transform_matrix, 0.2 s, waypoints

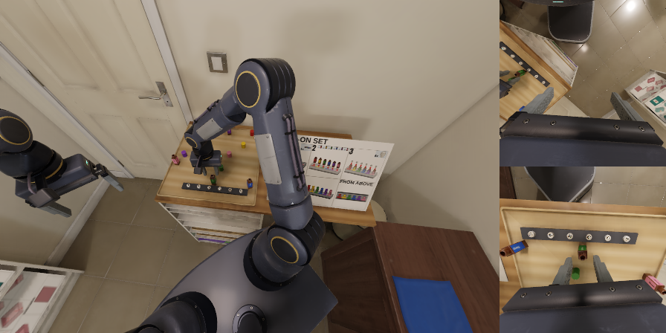R 466 -147 97, 0 0 -100, 56 83 0, 40. L 413 167 324, 0 0 -100, 0 100 0, 110. Base. Head -35 55. Camera 32 -41 739, 47 -33 -82, -58 -82 0
right matrix: -0.828 0.561 -0.002 0.466 0.561 0.828 -0.003 -0.147 0.000 -0.004 -1.000 0.097; gripper: 0.040
left matrix: -1.000 0.000 -0.002 0.413 0.000 1.000 0.000 0.167 0.002 0.000 -1.000 0.324; gripper: 0.110
base: 0.000 0.000 0.000
head: -0.615 0.961

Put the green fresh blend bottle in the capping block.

right matrix: -0.823 0.568 0.002 0.466 0.568 0.823 0.004 -0.148 0.001 0.004 -1.000 0.090
left matrix: -1.000 0.000 -0.001 0.413 0.000 1.000 0.000 0.168 0.001 0.000 -1.000 0.324
